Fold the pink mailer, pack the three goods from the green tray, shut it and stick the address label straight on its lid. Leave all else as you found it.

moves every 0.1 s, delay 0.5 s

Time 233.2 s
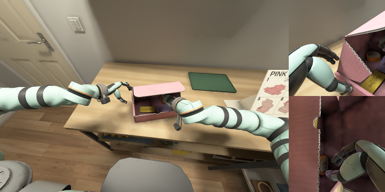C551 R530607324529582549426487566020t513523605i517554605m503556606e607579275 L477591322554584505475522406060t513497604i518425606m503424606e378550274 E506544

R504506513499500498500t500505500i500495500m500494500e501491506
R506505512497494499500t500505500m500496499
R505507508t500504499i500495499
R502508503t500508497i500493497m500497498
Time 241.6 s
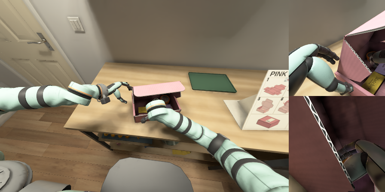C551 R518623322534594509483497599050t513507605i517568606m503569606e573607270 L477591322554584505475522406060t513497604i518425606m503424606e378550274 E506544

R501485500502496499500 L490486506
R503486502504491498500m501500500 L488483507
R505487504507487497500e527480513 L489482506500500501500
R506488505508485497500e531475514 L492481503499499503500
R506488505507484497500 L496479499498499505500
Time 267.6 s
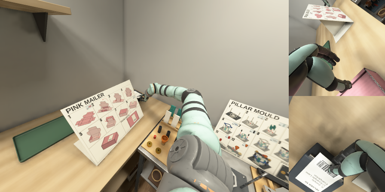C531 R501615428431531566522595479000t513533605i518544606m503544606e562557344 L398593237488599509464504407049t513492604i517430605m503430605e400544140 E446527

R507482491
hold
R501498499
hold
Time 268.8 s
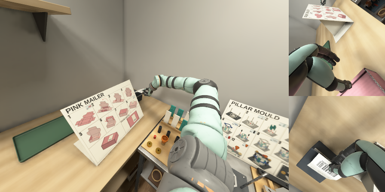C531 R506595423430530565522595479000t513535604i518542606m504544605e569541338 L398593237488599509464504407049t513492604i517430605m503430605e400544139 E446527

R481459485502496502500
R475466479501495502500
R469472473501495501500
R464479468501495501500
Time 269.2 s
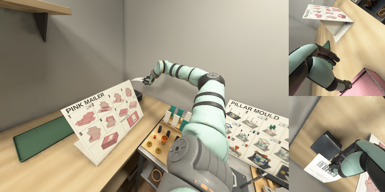C531 R504569422425525562519597484000t513535604i518542606m504544605e570534336 L398593237488599509464504407049t513492604i517430605m503430605e400545140 E446527

R460484464501494501500
R459487461500494500500
R459489460500495500500
R460491459500495501500
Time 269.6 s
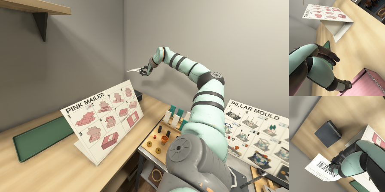C531 R495551416421522557518598487000t513535604i518542606m504544605e568534336 L398593237488599509464504407049t513492604i517430605m503430605e400545140 E446527

R462492457500495501500
R464493454500496500500
R466494453500496500500
R467496452500496501500t503519492i498486493
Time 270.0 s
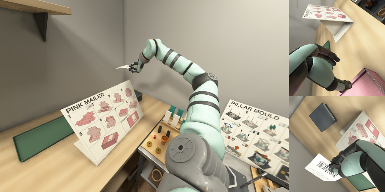C531 R478544401417521551518598489000t513535604i518542606m504544605e564536339 L398593237488599509464504407049t513492604i517430605m503430605e400545140 E446527

R469497451499496501500
R471498449499496500500
R472498448500497500500
R472499448500497500500
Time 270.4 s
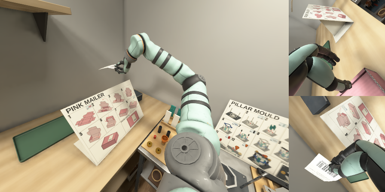C531 R461541382414521546519598491000t513535604i518542606m504544605e556540344 L398593237488599509464504407049t513492604i517430605m503430605e400544140 E446527

R472499448500497500500
R472499448500497500500
R473500448500497500500
R475503448499497500500
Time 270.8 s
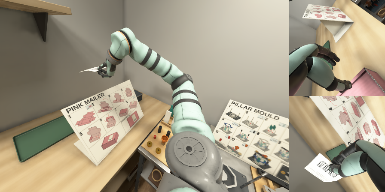C531 R447540360411521541519598491000t513536604i517543605m504544605e544541347 L398593237488599509464504407049t513492604i517430605m503430605e400544140 E446527

R479507448499498499500
R484513448499498498500
R487518449499498497500
R489522449498498497500
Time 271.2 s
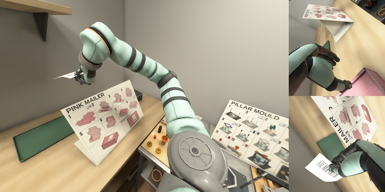C531 R435541337410521538519598492000t513536604i517543605m504544605e526539347 L398593237488599509464504407049t513492604i517430605m503430605e401544140 E446527

R492522452498498497500
R496513470
R500503491
hold
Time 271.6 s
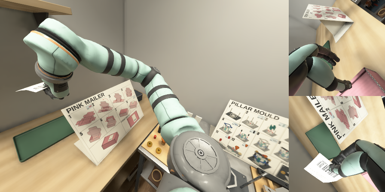C531 R425545313409523536522597492000t513536604i517543605m504544605e508537343 L398593237488599509464504407049t513492604i517430605m503430605e401544140 E446527

hold
hold
hold
hold
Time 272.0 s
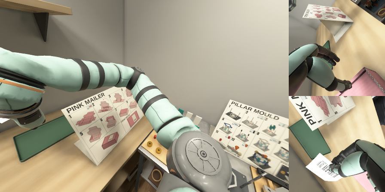C531 R421553294410527534526596491000t513536604i517543605m504544605e494537336 L398593237488599509464504407049t513492604i517430605m503430605e401544140 E446527

R501499501
hold
hold
hold
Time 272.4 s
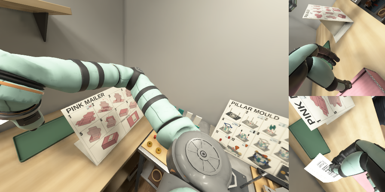C531 R421554294410527533526596491000t513536604i517543605m504544605e493537336 L398593237488599509464504407049t513492604i517430605m503430605e401544140 E446527

hold
B500503500
B500513500
B500526499
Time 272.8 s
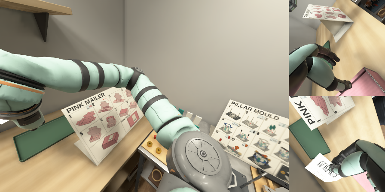C531 R421554295410527533526596491000t513536604i517543605m504544605e494537336 L398593237488599509464504407049t513492604i517430605m503430605e401544140 E446527

B500538499
B501548499
B501556499
B501560498
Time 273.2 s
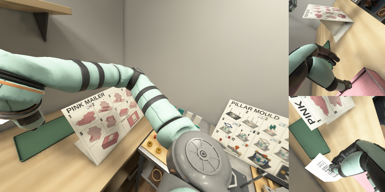C532 R421554295410527533525596491000t513536604i517543605m504544605e493537336 L398593237488599509464504407049t513492604i517430605m503430605e400544140 E446527

B501560498
B500556499
R503498502 B500549499
B500540499
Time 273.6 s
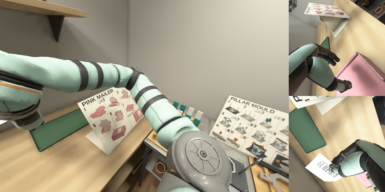C531 R421554294410527533525596491000t513536604i517543605m504544605e494537338 L397593236488599509465504407049t513492604i517430605m503430605e402544141 E446527

B500528499
B500515500
hold
hold
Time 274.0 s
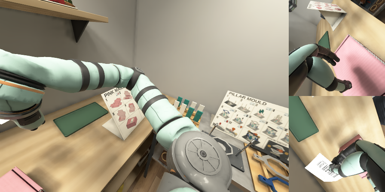C531 R421554295410527533526596491000t513536604i517543605m504544605e496537339 L398594237488599509464505407049t513492604i517430605m503430605e403545143 E446527

hold
hold
hold
hold
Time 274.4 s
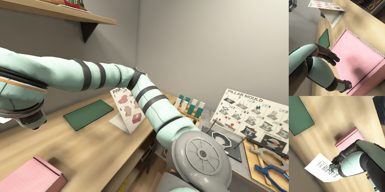C531 R422554296410527533526596491000t513536604i517543605m504544605e496537338 L399594238488599509464505407049t513492604i517430605m503430605e402545142 E446527

hold
hold
hold
E508502
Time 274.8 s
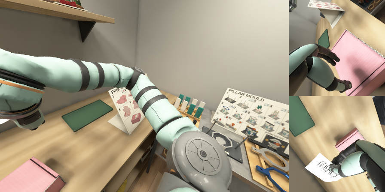C531 R421554295410527533526596491000t513536604i517543605m504544605e493537336 L398593237488599509464504407049t513492604i517430605m503430605e400544139 E446527

E529506
E559512
E591518
E619524
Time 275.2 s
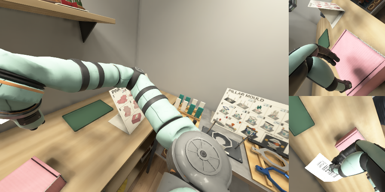C531 R421554295410527533526596491000t513536604i517543605m504544605e494537336 L398593237488599509464504407049t513492604i517430605m503430605e401544140 E446527

E639528
E649530
Ri500486493 E649529
Rt503518491i500487493 E637527
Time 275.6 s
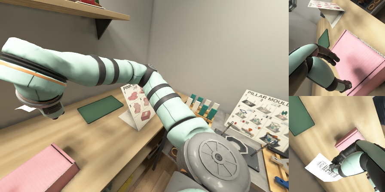C534 R433552306416527547524596487000t513536604i517543605m504544605e511536336 L401592253490599511451504413049t513492604i517430605m503430605e389543156 E455529

Rt504517491i500486493m499494497 E617523
Ri502484493 E587517
Rt504516492i502485493m500495498 E553510
Ri500487494m501497499
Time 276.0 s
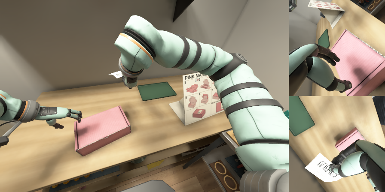C543 R490549331457527586513596476000t513536604i517543605m504544605e571532312 L434588305498599515410504456049t513492604i517430605m503430605e370539232 E489536

hold
Rm500496498
Rt503516492i500489494
Ri500489495
